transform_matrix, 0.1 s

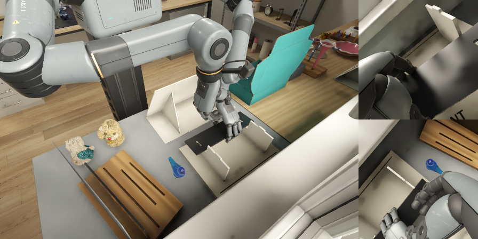R 538 24 281, 9 71 -70, -9 -70 -71, 28, tips 16 24 123, 26 69 124, 6 69 125, -15 69 121. L 508 117 68, -2 -1 -100, -98 17 2, 65, tips 17 -3 124, 28 -91 125, 6 -79 125, -16 -83 121. Base. Camera 755 -336 665, -51 45 -73, 66 75 0
right matrix: 0.992 -0.086 0.093 0.538 -0.126 -0.697 0.706 0.024 0.005 -0.712 -0.702 0.281; gripper: 0.028; thumb: 0.016 0.024 0.123; index: 0.026 0.069 0.124; middle: 0.006 0.069 0.125; ring: -0.015 0.069 0.121
left matrix: -0.172 -0.985 -0.022 0.508 -0.985 0.172 -0.009 0.117 0.012 0.021 -1.000 0.068; gripper: 0.065; thumb: 0.017 -0.003 0.124; index: 0.028 -0.091 0.125; middle: 0.006 -0.079 0.125; ring: -0.016 -0.083 0.121
base: 0.000 0.000 0.000

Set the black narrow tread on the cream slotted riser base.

right matrix: 0.992 -0.086 0.093 0.538 -0.127 -0.697 0.706 0.024 0.005 -0.712 -0.702 0.281; gripper: 0.029; thumb: 0.017 0.024 0.123; index: 0.025 0.069 0.124; middle: 0.006 0.070 0.125; ring: -0.015 0.070 0.121
left matrix: -0.159 -0.987 -0.014 0.508 -0.987 0.159 -0.006 0.120 0.008 0.013 -1.000 0.062; gripper: 0.050; thumb: 0.018 -0.026 0.123; index: 0.029 -0.083 0.126; middle: 0.006 -0.071 0.124; ring: -0.016 -0.079 0.121
